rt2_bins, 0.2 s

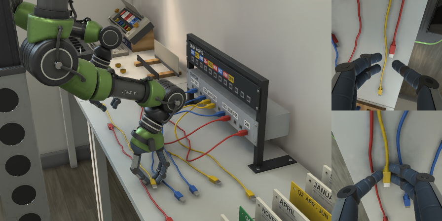R 215 -202 818, 4 -10 -99, 100 0 4, 10, tips 0 -15 146, 12 12 147, -12 13 147. L 197 166 887, 18 3 -98, -98 -4 -18, 18, tips 0 18 146, 12 -17 147, -12 -17 147. Base. Camera -114 -1194 1527, 32 84 -43, 93 -37 -3

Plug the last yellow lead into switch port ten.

0 128 128 128 128 128 128 255 128 128 127 128 129 127 128 129 127 128 128 128 128 128 128 220 128 128 128 128 128 128 128 128 128 128 128 128
